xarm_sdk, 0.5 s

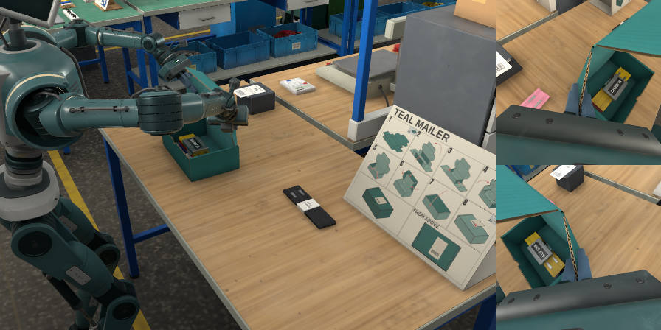R 542 -152 170, 42 59 -69, 83 -56 3, 3. L 537 145 175, 44 -58 -68, -82 -58 -4, 2. Base. Camera 4 -1345 849, 37 76 -53, 89 -45 -1
right.set_servo_cartesian([542.0, -152.5, 170.3, 177.4, -46.2, 57.8])
right.set_gripper_position(20)
left.set_servo_cartesian([536.6, 145.0, 175.0, -177.0, -47.1, -56.9])
left.set_gripper_position(19)
base.move(0.0, 0.0, 0.0)

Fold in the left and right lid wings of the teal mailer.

right.set_servo_cartesian([533.6, -144.2, 168.5, 178.7, -45.6, 36.6])
right.set_gripper_position(0)
left.set_servo_cartesian([527.1, 136.0, 172.1, -178.7, -47.0, -36.1])
left.set_gripper_position(0)
base.move(0.0, 0.1, 0.0)
